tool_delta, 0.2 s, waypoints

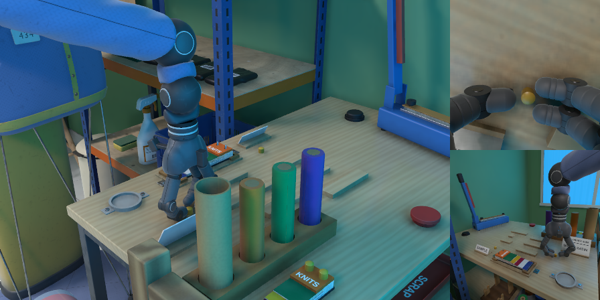R -92 596 925, 0 100 0, 53 0 85, 17, tips 0 -21 158, 15 19 160, -15 19 160. Camera 603, -1 44 90, 100 2 0

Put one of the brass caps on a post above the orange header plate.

R500500505500500500499t500500500i500500500m500500500
